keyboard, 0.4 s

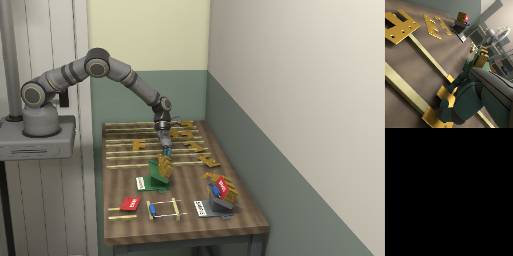R -77 768 1658, -3 100 -1, 19 0 -98, 10, tips 14 23 90, 15 54 91, 5 36 62. Base. Camera 1626, 1 36 93, 100 -3 0

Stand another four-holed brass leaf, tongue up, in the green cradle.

> r1 x10 thumb 0 4 -2 index 1 -5 -2 middle 0 0 -5
